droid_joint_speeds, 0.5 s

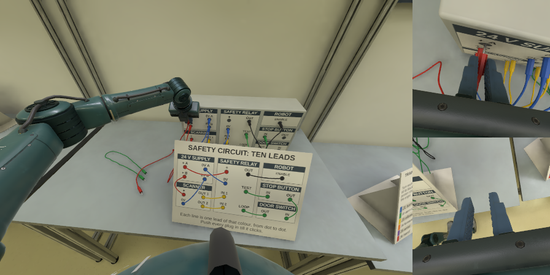R joints 96 102 -67 128 96 -91 27, 337 -417 361, 42 0 -91, 1 -100 1, 22. L joints 87 24 -89 71 64 -69 51, 662 133 214, 49 0 -87, -1 -100 -1, 11. Torso joints 497. Base. Head 5 40. Camera 114 7 584, 76 6 -64, 8 -100 0

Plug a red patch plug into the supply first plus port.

[0.00, -0.01, 0.00, -0.01, 0.00, 0.00, 0.00, 0.80, -0.01, -0.08, 0.02, -0.18, 0.03, 0.03, -0.10, 1.00, 0.000, 0.000, 0.000, 0.000, 0.00, 0.00]
